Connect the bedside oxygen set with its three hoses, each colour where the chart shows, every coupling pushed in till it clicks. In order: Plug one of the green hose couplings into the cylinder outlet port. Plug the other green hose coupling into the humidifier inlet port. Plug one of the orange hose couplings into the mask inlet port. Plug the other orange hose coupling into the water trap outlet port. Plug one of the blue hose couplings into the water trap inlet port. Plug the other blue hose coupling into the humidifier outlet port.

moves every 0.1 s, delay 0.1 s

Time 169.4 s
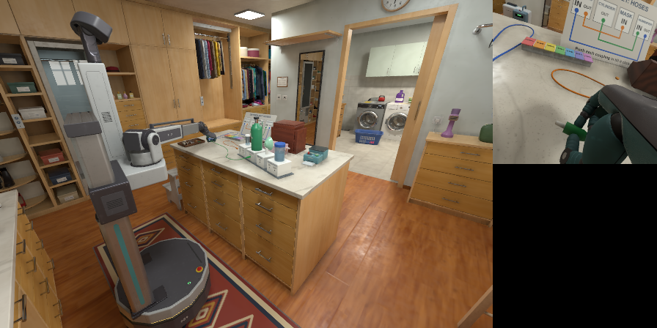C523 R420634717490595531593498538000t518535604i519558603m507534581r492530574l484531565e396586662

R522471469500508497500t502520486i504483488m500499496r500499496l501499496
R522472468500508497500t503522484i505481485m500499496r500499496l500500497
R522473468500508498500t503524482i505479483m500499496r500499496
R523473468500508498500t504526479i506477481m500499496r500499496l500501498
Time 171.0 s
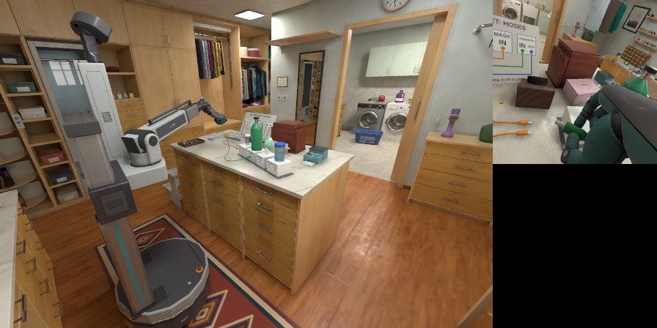C523 R456581659514594530599488490000t518536605i519558603m507533570r492529564l483531556e412545621

R524473467500508499500
R524475467499508499500t503525477i505478482r500500498
R524476466499508499500
R524478465500508499500
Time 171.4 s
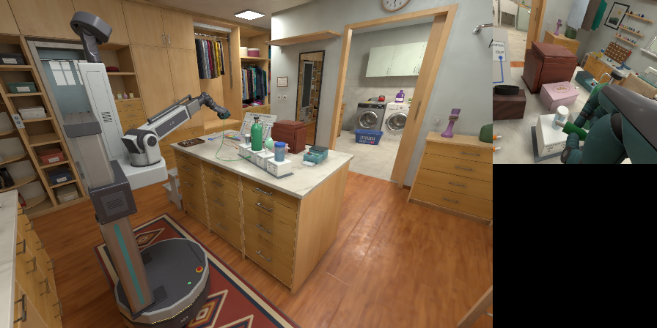C523 R465569644519594528597487479000t518536605i519558603m507533570r492529564l483531556e418535611

R524480463500508499500
R525483462500508500500
R526486461500508500500
R527490461500509500500
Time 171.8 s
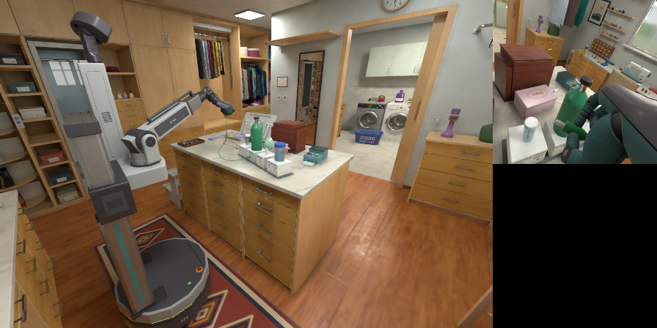C523 R475560627522594526594487468000t518537605i519558604m507533570r492529564l483531556e425529600

R527493460500509499500t503523479i505479484
R526497459499508499500t503525477i505477482
R526500459499508500500
R526504460500509500500
